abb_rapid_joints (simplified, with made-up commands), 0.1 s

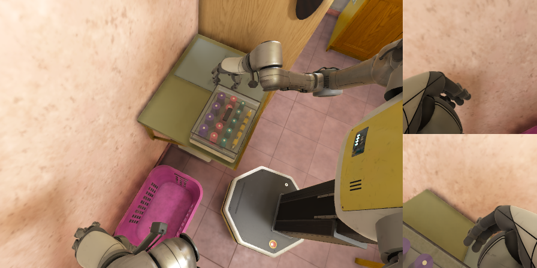R joints 3 27 -22 133 4 -94 39, 494 -269 223, 0 0 -100, 99 -11 1, 49, tips 13 18 134, 26 83 135, 7 83 136, -11 44 71. L joints 24 50 -11 130 41 -98 41, 580 345 380, 0 0 -100, -100 0 0, 104, tips 9 10 133, 25 -112 135, 6 -113 135, -11 -113 131. Torso joints 909. Base. Camera 426 245 950, 10 -36 -93, -93 -35 3
T_ROB_R: MoveAbsJ [3.1,26.8,-21.9,133.4,4.1,-93.9,38.9], v10, fine, tool0;
T_ROB_R: g_MoveTo 48.7;
T_ROB_R: Set_thumb [13.3,18.0,133.8];
T_ROB_R: Set_index [25.8,83.1,135.5];
T_ROB_R: Set_middle [6.7,82.8,135.6];
T_ROB_R: Set_ring [-10.7,43.6,71.4];
T_ROB_L: MoveAbsJ [23.7,49.5,-10.5,129.5,40.7,-98.1,41.4], v10, fine, tool0;
T_ROB_L: g_MoveTo 103.7;
T_ROB_L: Set_thumb [8.8,9.9,133.1];
T_ROB_L: Set_index [24.9,-112.5,134.8];
T_ROB_L: Set_middle [6.5,-112.6,135.3];
T_ROB_L: Set_ring [-11.4,-113.2,131.3];
Set_torso [909.2];
Set_base [0.0,0.0,0.0];

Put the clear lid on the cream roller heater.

T_ROB_R: MoveAbsJ [3.1,27.2,-21.3,133.1,4.5,-93.4,38.7], v60, fine, tool0;
T_ROB_R: g_MoveTo 49.1;
T_ROB_R: Set_thumb [13.3,18.3,133.8];
T_ROB_R: Set_index [25.8,83.1,135.4];
T_ROB_R: Set_ring [-10.7,43.4,71.2];
Set_base [0.1,0.1,0.0];
